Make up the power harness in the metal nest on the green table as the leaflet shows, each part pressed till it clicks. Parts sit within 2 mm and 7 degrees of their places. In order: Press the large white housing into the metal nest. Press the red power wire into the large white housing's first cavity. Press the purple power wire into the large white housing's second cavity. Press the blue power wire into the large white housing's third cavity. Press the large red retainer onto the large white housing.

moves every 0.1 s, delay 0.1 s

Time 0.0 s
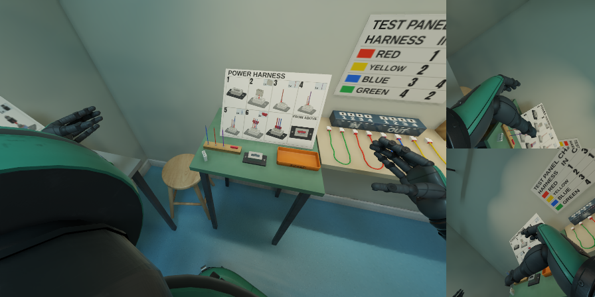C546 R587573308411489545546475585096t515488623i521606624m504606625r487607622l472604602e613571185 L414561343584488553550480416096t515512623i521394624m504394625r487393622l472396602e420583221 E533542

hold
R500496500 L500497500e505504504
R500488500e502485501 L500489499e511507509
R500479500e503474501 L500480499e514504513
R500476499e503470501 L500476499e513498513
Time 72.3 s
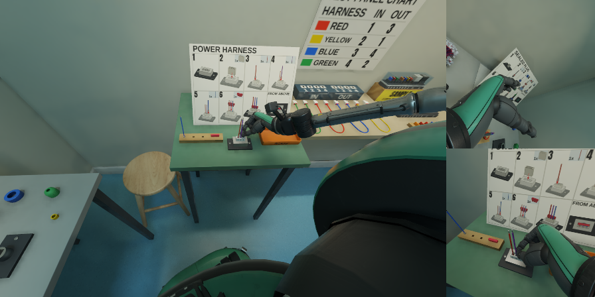C551 R529609359440580496492499600000t511545623i517551624m507545563r490542556l478541551e613519298 L364559202494488599598480504096t515512623i521394624m504394625r487393622l472396602e469594167 E471545

Rt504506498i500494498r500502499
R499499499t505507498
Ri501493497
hold
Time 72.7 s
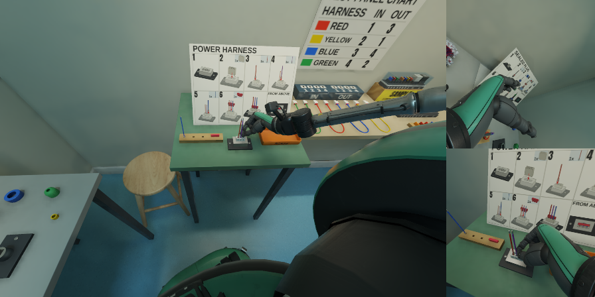C551 R529609359440580495492499600000t510545623i517551625m507545563r490543556l478542551e613519298 L364559202494488599598480504096t515512623i521394624m504394625r487393622l472396602e469594167 E471545

Ri501493497
Rt506506498i501494498
Rt505504499i501496499
Rt505505498i501495498
Rt505502500i500497499m500500501r500499501l501499501
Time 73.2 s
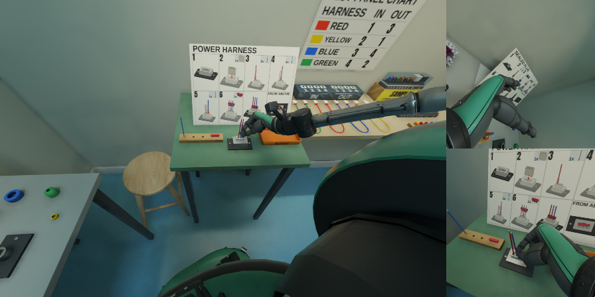C551 R529609359440580495492499600000t511545623i517551624m507545563r490543556l478542551e613519298 L364559202494488599598480504096t515512623i521394624m504394625r487393622l472396602e469594167 E471545

Ri500499499m500499502r500499502l501499502
R499499500t505501500m500499503r500499503
R499498500i500499500m500499503l500499502
R499496499r500499502
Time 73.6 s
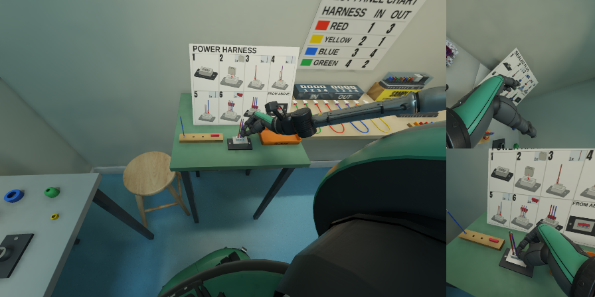C551 R529608359440580495492499600000t511544623i517552625m507544566r490542559l479541553e613518298 L364559202494488599598480504096t515512623i521394624m504394625r487393622l472396602e469594167 E471545

R499495499m500500502l500500501
R500495500t504501500r500500502l500500501
R500496500i500499499m500500502l501500502
Rr500500502
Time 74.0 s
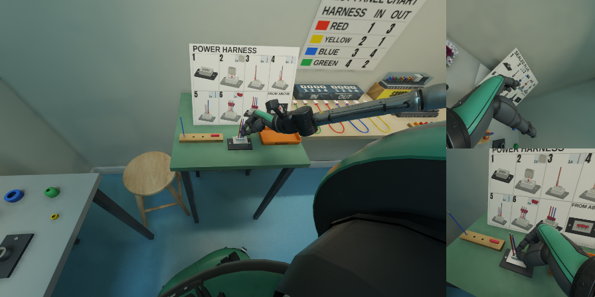C551 R529607359440580495492499600000t511543623i517552625m507544568r490542561l479540555e613517298 L364559202494488599598480504096t515512623i521394624m504394625r487393622l472396602e469594167 E471545

Rt505501500i500499500m500500502
hold
Rl500499501
Rm500500501r500499501
hold
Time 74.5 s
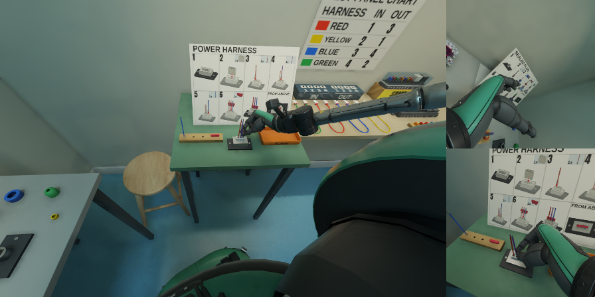C551 R529607359440580495492499600000t511542624i516553625m507544571r491540563l479539557e613517298 L364559202494488599598480504096t515512623i521394624m504394625r487393622l472396602e469594167 E471545

hold
Rt504501500i500500499
Rt504497501i500503500m500500502r500500502l500500501
Rt504493501i499506500m500500503l500500502
Rt504492501i499507501m500500503
Rt503492500i499505500r500500502l500500502
